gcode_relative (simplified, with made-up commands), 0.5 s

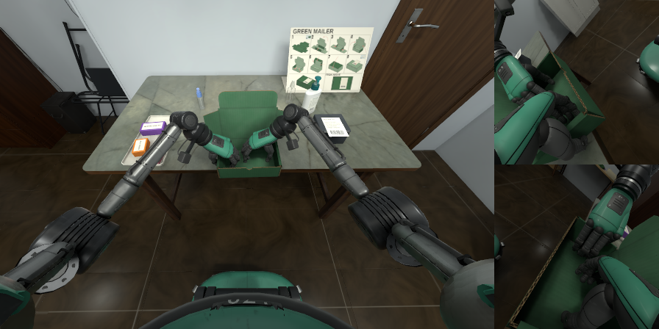R 548 -41 777, 0 0 -100, 2 100 0, 65, tips 15 11 124, 21 96 126, 5 85 124, -12 89 121, -27 92 108. L 520 92 783, 14 11 -98, 3 99 12, 37, tips 15 -28 124, 21 -80 125, 4 -80 125, -12 -81 122, -21 -38 54. Base. Head 0 45. Camera 135 1 1282, 61 0 -79, 0 -100 0

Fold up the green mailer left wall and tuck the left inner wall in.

T1 G91 G1 X0.0 Y0.0 Z0.0 A0.0 B0.0 C0.0 S71.4
T2 G91 G1 X0.4 Y0.6 Z-0.6 A1.0 B0.2 C-0.2 S21.1
T2 M100 (thumb) 0.7 -11.4 0.3
T2 M100 (index) 0.5 7.0 0.5
T2 M100 (middle) -0.5 7.0 1.0
T2 M100 (ring) -0.8 7.4 1.8
